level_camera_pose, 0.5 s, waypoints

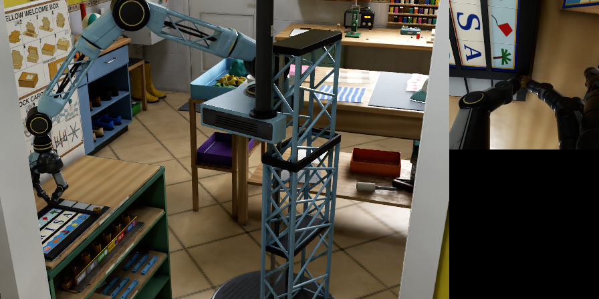R -609 919 1733, -1 100 0, -95 -1 30, 7, tips 0 -17 174, 30 105 171, 0 13 176, -30 100 174. Base. Camera 978, 0 40 92, 100 1 0
R348730683499600500405499530007t500500500i500500500m500500500r500500500 B500500500

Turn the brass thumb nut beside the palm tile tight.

R348731683499600500477500597003t500501500i500496502m500498500
